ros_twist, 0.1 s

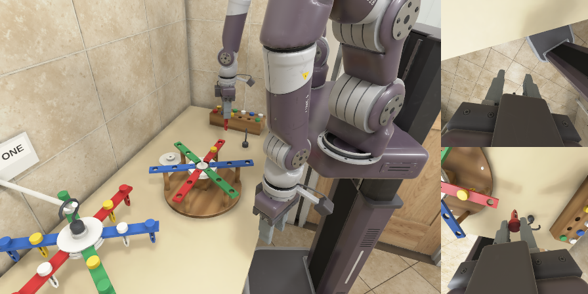R 318 -258 1001, 0 -1 -100, 13 -99 1, 23. L 221 282 986, -1 0 -100, -71 -70 1, 38. Base. Camera 337 657 1465, 0 -83 -56, -100 -1 1

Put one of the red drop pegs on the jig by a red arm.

right_twist: {linear: {x: 0.049, y: 0.159, z: -0.007}, angular: {x: -0.01, y: 0.00, z: 0.74}}
right_gripper: {position: 0.000}
left_twist: {linear: {x: 0.001, y: 0.005, z: -0.001}, angular: {x: 0.00, y: 0.00, z: 0.00}}
left_gripper: {position: 0.038}
cmd_vel: {linear: {x: 0.000, y: 0.000}, angular: {z: 0.00}}
